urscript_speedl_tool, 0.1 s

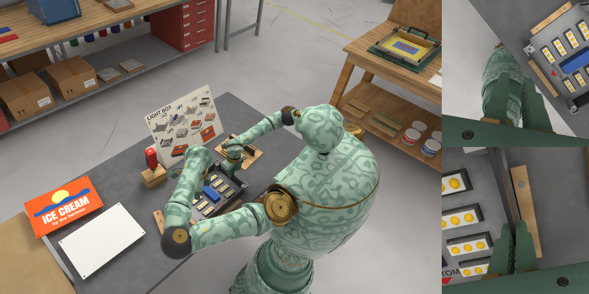R 119 1260 986, 0 100 0, 71 0 70, 4. L -34 993 678, 0 100 -1, 10 1 100, 15. Base. Camera 1305, 4 73 68, 100 -5 0

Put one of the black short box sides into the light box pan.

speedl(in_tool([0.001, 0.000, -0.006, 0.00, 0.00, 0.00]), a=5) # right
rq_move(220) # right
speedl(in_tool([0.000, 0.000, 0.000, 0.00, 0.00, 0.00]), a=5) # left
rq_move(220) # left
set_base([0.000, 0.000, 0.00])
